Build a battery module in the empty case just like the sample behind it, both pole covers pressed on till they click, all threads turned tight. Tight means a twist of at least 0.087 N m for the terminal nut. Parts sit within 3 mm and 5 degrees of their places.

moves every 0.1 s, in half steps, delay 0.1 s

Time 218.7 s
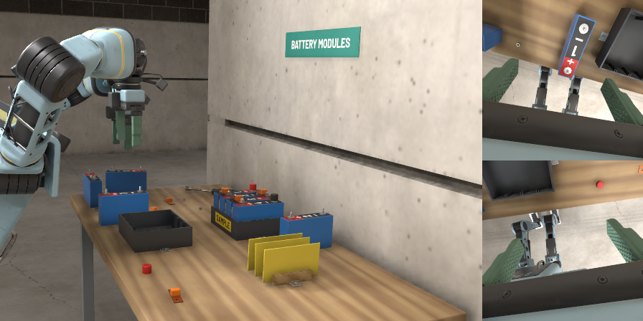C510 R431552587500600501550500413110e410508513 L410569670501600500549499413110e357528725

hold
R500494500 L500494500e508510502
R498480499e488476500 L500480500e522526506
R498464499e483458501 L500464500501500498500e528524503
R498452499501500498500e482450503 L500452500e527512498
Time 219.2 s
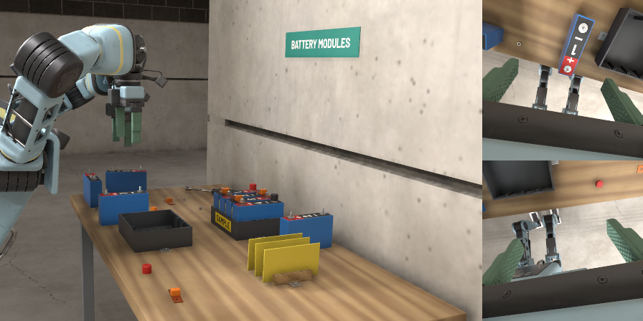C510 R431549586501600501549500413110e409506513 L410566670501600500549499413110e359531725

R498448499e485450502 L498448499e521500492
R500450500e488452504 L500452500e517494491
R502460501e492454505 L500460500e511490493
R502464501e493454503 L499464502e510488492
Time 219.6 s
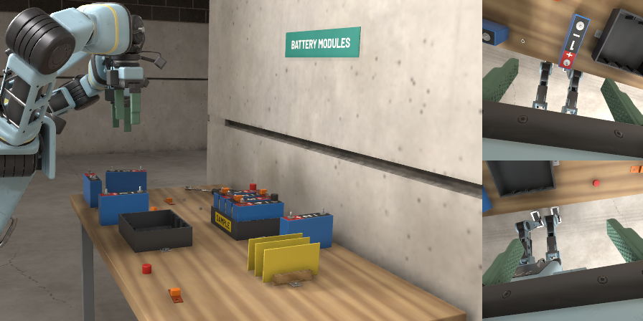C510 R431538586501600501550501413110e405495513 L410555670502600500549499413110e364531724

R502470501e496454502 L501470503e509490494
R502484501499500502500e499466502 L502486501499500502500e505496496
hold
hold
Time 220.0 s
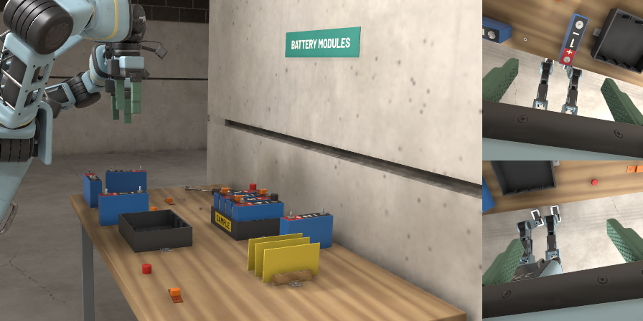C510 R431533586500600501549500413110e404486514 L410550670501600499549499413110e365529723

hold
hold
L499498502
L492500516e482490515
